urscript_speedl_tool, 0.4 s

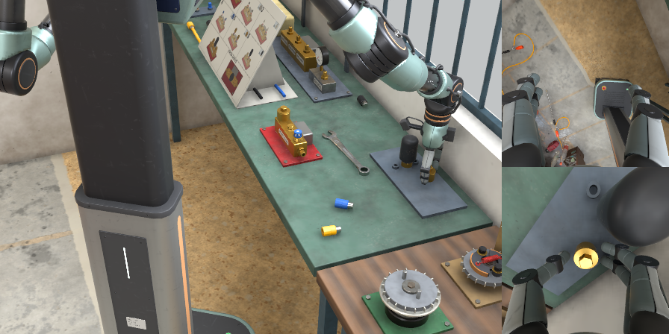R 420 1012 1361, 0 100 0, 40 0 92, 46, tips 0 -32 145, 12 31 146, -12 31 146. L -418 848 1616, -2 97 26, 96 8 -25, 126, tips 0 75 145, 12 -74 147, -12 -74 147. Base. Camera 1043, -1 59 81, 100 1 0

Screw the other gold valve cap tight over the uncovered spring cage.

speedl(in_tool([0.000, 0.000, 0.001, 0.00, 0.00, 0.00]), a=5) # right
rq_move(192) # right
set_thumb([0.000, 0.015, 0.000]) # right
set_index([0.000, -0.014, 0.000]) # right
set_middle([0.000, -0.018, 0.000]) # right
speedl(in_tool([0.000, 0.000, 0.000, 0.00, 0.00, 0.00]), a=5) # left
rq_move(0) # left
set_thumb([0.000, 0.000, 0.000]) # left
set_index([0.000, 0.000, 0.000]) # left
set_middle([0.000, 0.000, 0.000]) # left
set_base([0.000, 0.000, 0.000])
